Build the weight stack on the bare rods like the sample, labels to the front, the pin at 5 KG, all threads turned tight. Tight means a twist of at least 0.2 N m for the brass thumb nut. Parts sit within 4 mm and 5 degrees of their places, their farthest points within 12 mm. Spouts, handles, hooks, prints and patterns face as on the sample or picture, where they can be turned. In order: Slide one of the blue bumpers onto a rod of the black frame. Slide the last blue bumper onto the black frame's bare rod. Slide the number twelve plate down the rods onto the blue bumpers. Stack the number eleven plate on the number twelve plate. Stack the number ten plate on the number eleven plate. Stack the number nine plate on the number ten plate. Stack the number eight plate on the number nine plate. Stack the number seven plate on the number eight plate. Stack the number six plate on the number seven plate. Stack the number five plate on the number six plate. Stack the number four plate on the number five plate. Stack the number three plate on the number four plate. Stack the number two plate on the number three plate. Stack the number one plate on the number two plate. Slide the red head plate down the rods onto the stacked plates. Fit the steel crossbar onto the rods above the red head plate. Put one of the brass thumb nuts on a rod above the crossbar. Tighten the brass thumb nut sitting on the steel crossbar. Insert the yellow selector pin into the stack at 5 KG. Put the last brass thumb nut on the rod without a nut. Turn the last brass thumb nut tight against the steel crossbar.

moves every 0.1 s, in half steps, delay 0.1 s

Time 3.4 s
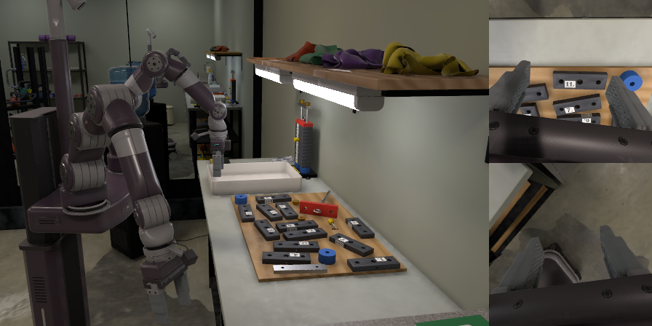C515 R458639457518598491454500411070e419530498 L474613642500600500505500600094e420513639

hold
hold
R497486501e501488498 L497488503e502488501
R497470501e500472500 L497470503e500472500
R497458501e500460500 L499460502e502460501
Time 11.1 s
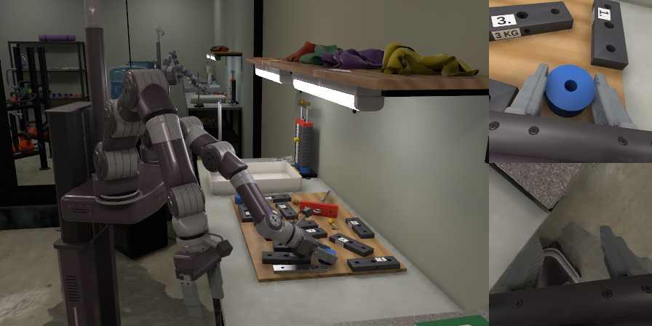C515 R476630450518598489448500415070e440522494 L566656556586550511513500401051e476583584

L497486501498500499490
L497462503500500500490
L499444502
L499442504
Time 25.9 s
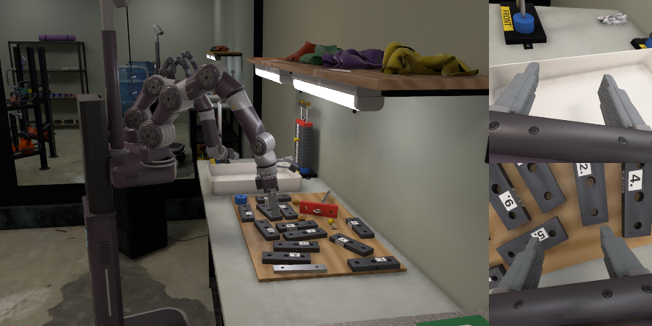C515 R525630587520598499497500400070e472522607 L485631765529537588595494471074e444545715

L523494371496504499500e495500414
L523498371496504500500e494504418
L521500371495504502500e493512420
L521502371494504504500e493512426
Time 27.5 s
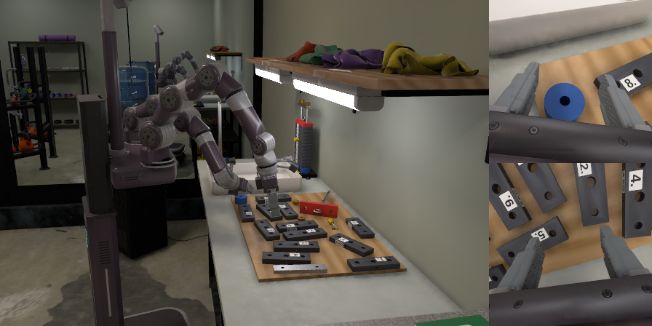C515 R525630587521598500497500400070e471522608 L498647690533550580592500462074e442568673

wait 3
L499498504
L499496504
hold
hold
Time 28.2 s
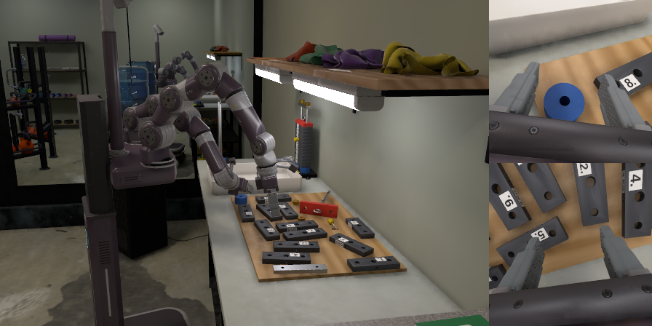C515 R525630587521598500497500400070e471522608 L498647691533550580592500462074e442568673

hold
L496512499
L493526497
L493532497
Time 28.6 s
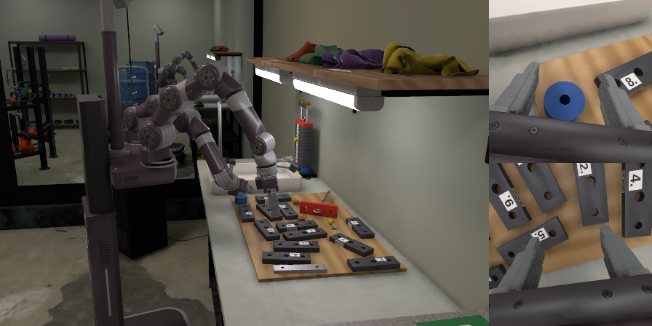C515 R525630587521598500497500400070e471522608 L498649690533550580592500462074e442569673

L496532500
L497530501
L497524501498500499500
L497514501
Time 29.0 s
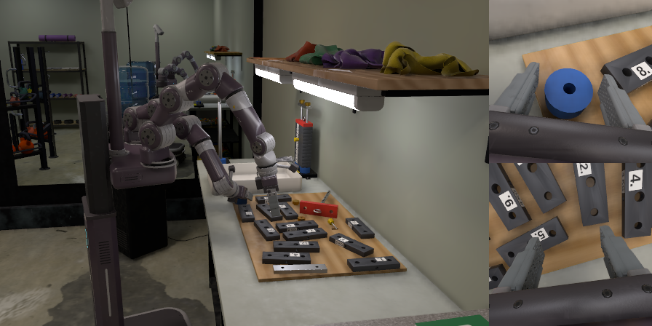C515 R525630587521598500497500400070e471522608 L498656690533550580592500462074e442577672

hold
hold
hold
L497498501500500500460
L497498501500500500460
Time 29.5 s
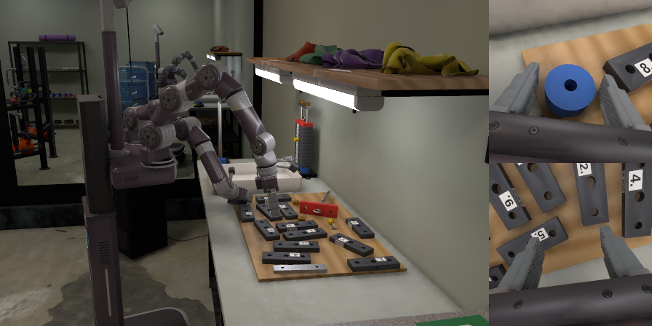C515 R525630587521598500497500400070e471522608 L498657690533550580592500462069e442577672

L497498501500500500460
L497498501500500500490
L497484501500500500490
L497462501500500500490
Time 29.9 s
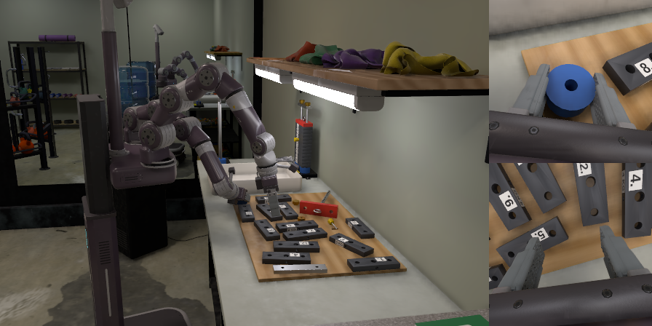C515 R525630587521598500497500400070e471522608 L498656690533550580592500462051e442576672

L497446501
L497444501
L497458501
L497478501
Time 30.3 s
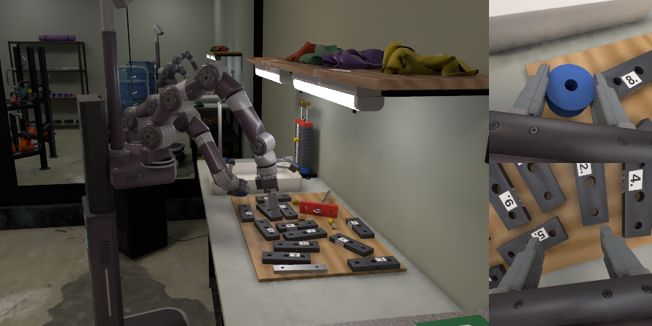C515 R524630587521598500497500400070e471522608 L498647690533550580592500462051e442568673

hold
hold
hold
R514504493 L489488517500502506500
R533510483 L478476539499508514500
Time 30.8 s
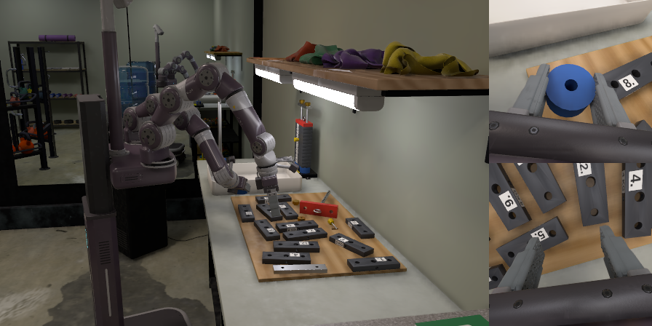C515 R525630587520598500497500400070e472523607 L497645690533550580592501462051e441565674

R555520470 L466462564499514523500
R571528462 L456450584498516532500
R578536456 L444446596495516535500
R573544458 L436448602492516536500
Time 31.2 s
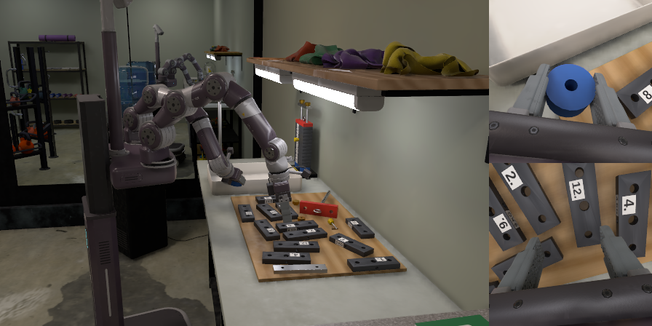C515 R538636580520598500497500400070e481536603 L490637704532558575586516452051e438544684

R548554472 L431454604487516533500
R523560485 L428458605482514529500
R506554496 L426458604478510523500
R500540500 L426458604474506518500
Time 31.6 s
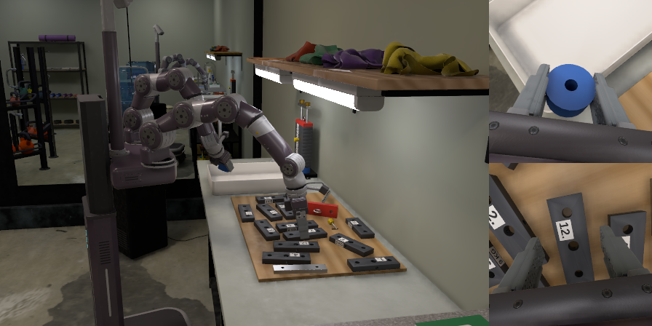C515 R547648575520598500497500400070e487550599 L476628726526572564574527439051e428523704

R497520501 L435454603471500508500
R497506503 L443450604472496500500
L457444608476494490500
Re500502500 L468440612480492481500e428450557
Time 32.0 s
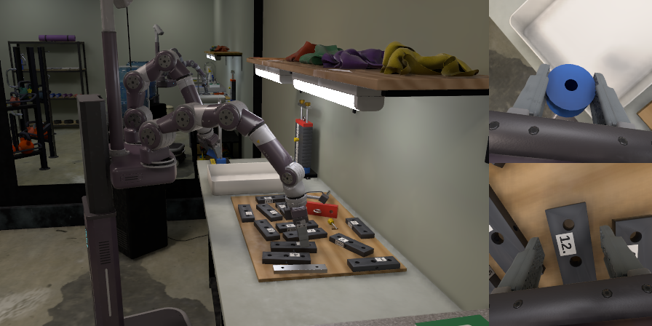C515 R547652575520598500497500400070e487552599 L463618747525585547573515434051e411509722

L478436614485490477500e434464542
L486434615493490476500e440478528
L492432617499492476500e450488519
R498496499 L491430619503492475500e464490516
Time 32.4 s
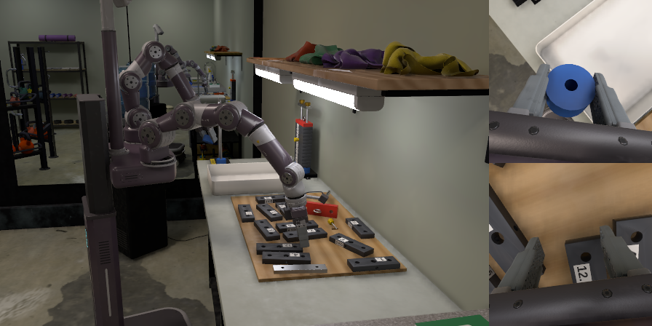C515 R547652575520598500497500400070e487552599 L460605771537584540578496437051e398503729

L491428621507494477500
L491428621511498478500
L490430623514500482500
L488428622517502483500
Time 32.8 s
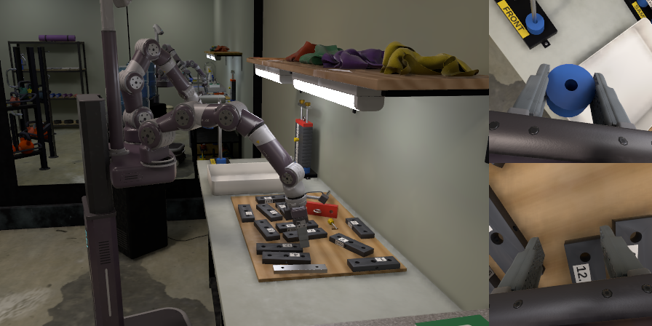C515 R547652575520598500497500400070e487553599 L458591796548575545578487439051e394502733

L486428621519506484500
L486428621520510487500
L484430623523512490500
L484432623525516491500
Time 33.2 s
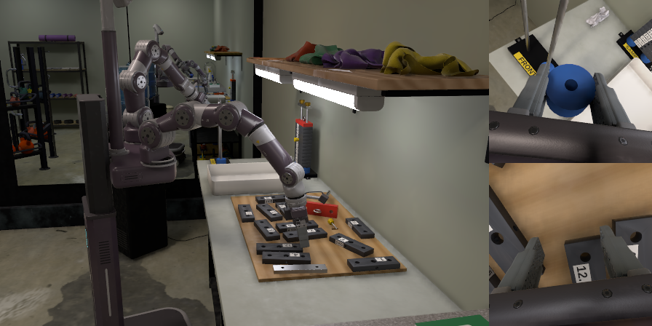C515 R547652575520598499497500400070e487552599 L455577821558564551573488433051e394504742

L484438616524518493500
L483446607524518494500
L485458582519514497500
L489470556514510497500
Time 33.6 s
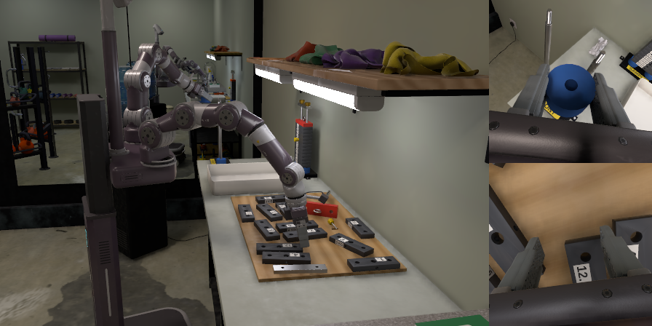C515 R547652575520598499497500400070e487552599 L452565844567553552563497422051e393508754

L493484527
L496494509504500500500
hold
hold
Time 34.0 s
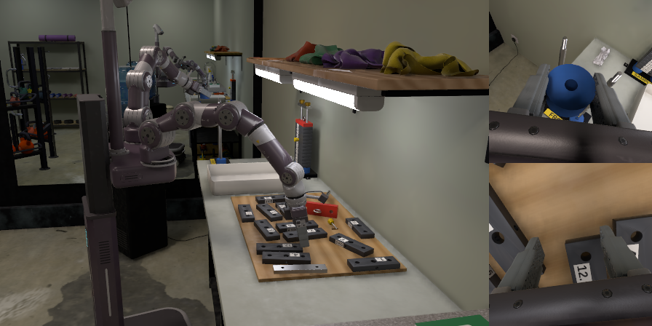C515 R547652575521598499497500400070e487552599 L451563849569550553561500421051e393509757

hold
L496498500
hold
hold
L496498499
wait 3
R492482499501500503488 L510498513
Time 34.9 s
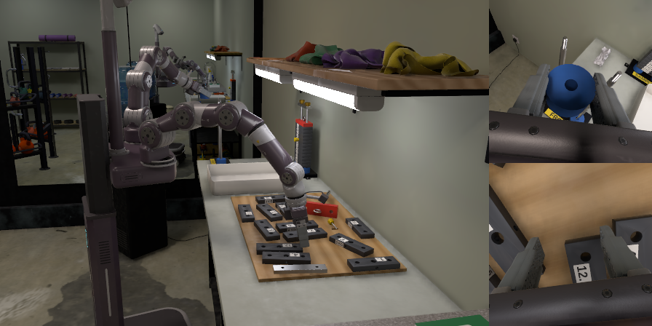C515 R547652575520598499497500400070e487552599 L451562849569550553561501421051e393509756

R480464496502500507500 L526496527
R454450490501500520500 L544492547
R432450486502498529500 L556492559501500498500
R439486486500498526500 L561492563
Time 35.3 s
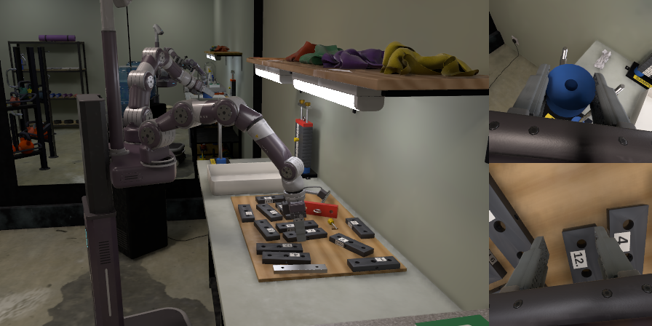C515 R541645574511599500497500400058e485546599 L458562856569551552561500420051e398513765

R459528490502500518500 L557494557
R480546496500500511500 L540508540
R492540499 L524524520
R496522499 L508530507
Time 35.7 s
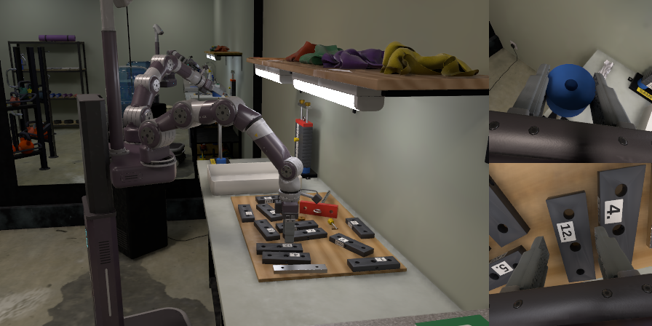C515 R534650572500600500498500400058e486551597 L469563867569550552561500420051e404521774

L497530501
L494518500
hold
hold
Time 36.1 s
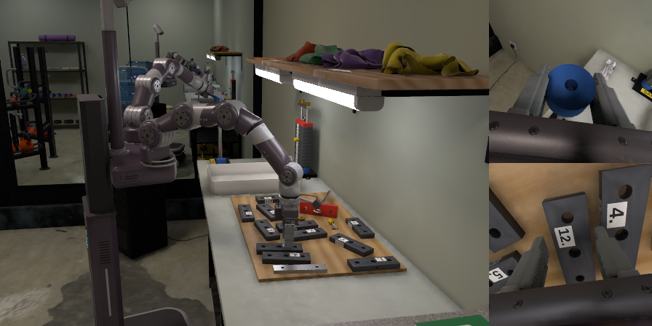C515 R534652572500600500498500400058e486551597 L469568867569550553561500420051e404523775

hold
hold
L498498499
R498500499 L499498497
hold
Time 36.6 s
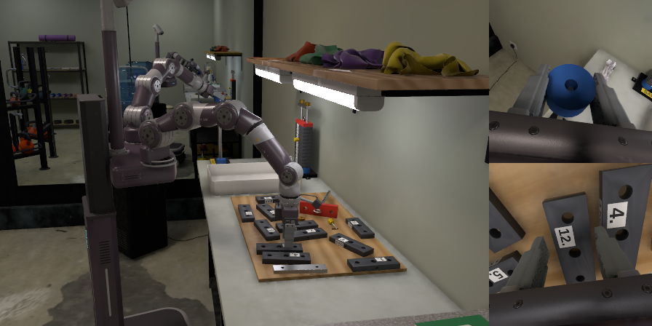C515 R534652572500600500498500400058e486552597 L469569867569550553561500420051e404523775

hold
hold
R498500499 L498500499
R498504499 L498502499
R498508499501500498500 L496506499
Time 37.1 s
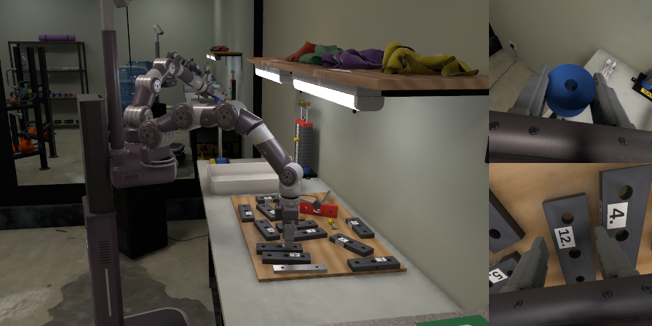C515 R534652572500600500498500400058e486552597 L470569867569550553561500421051e404523775

R500508500 L496506499
R500508500 L496506500
R500508500 L497506501
R498510499 L498506499
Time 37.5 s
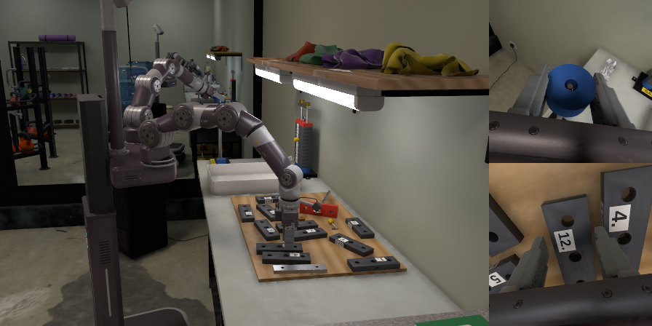C515 R534654572500600500498500400058e487554597 L469571867569550553561500420051e404524775

R498510499
R498508499
R498508499
R497508501
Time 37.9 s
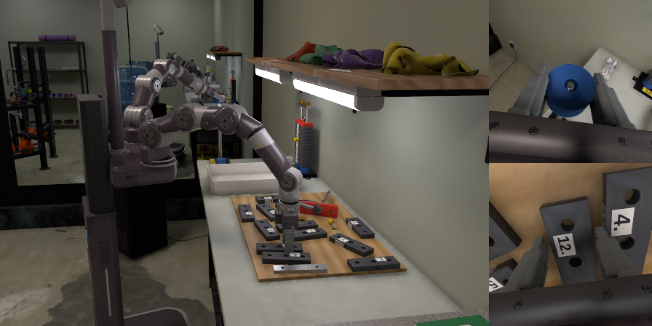C515 R534656572500600500498500400058e487555597 L470571867569550553561500421051e404524775

R497510501
hold
R498502499
hold
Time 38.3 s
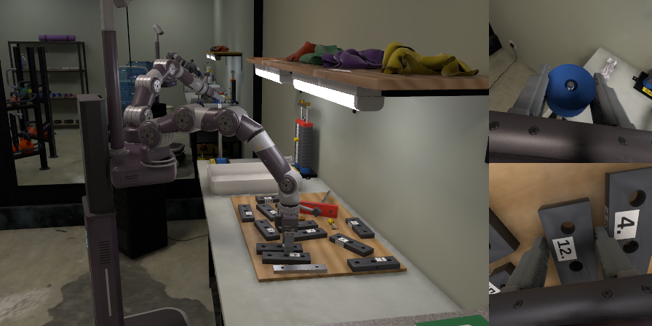C515 R534659572500600500498500400058e487557597 L470571867569550553561500420051e404524775

hold
hold
R498498499500500500460 L496520499
R498498499500500500460 L496548499
R497498501500500500490 L498580499
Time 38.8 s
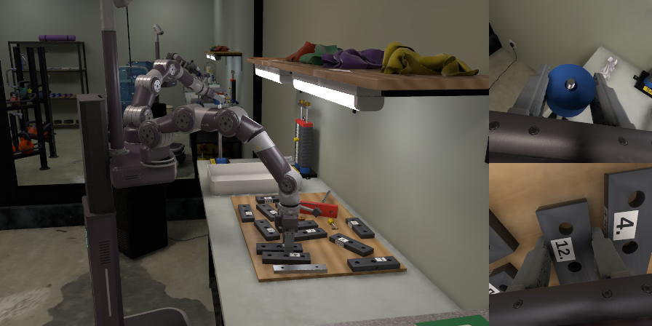C515 R534659572500600500498500400050e487557597 L469576867569550553561500420051e405526776

R497498501500500500490 L498606499
R497498501500500500490 L498622499
L496630499
L496632499
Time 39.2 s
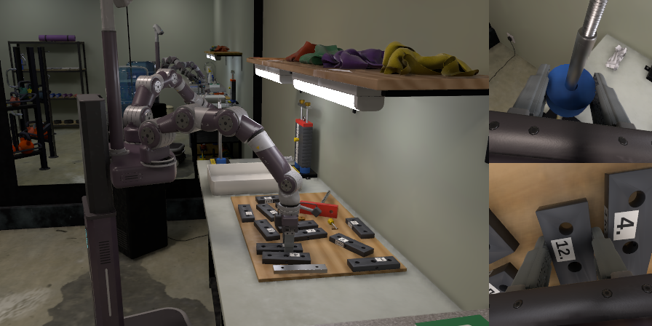C515 R534659572500600500498500400050e487557597 L470601867569550553561500420051e407540780

R498494499 L497632497
R498476499 L497632497
R498452499 L497632497
R501436498 L497628497
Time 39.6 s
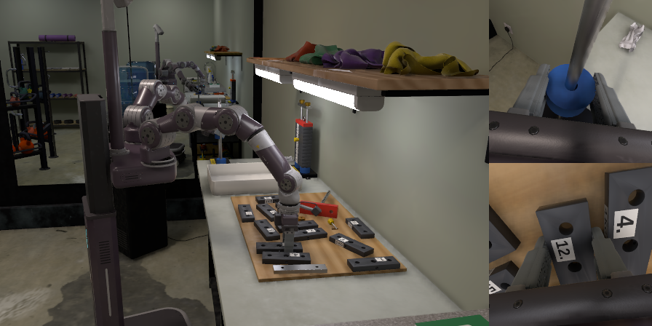C515 R534655572501600500498500400050e486553597 L470629867569549553561501421051e408561784

R498440499 L497620497
R498454499 L497596497
L497568497
L497544497
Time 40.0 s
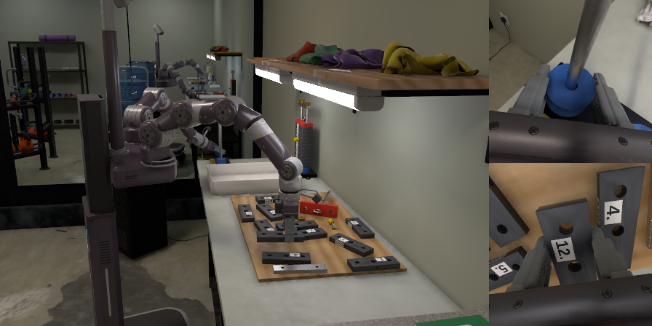C515 R534647572501600500498500400050e485548598 L469649867569549553561500421051e409576786

L497530497
L497514497
hold
R497492501501500503500
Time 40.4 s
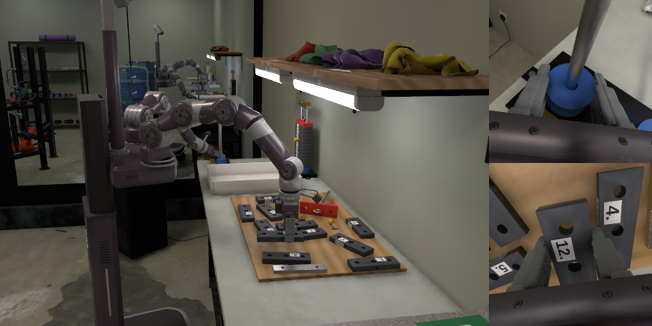C515 R534647572501600500498500400050e485548598 L469654867569549553561501421050e409583786

hold
hold
L498498499500500500500
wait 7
R497492503 L498498499500500500519
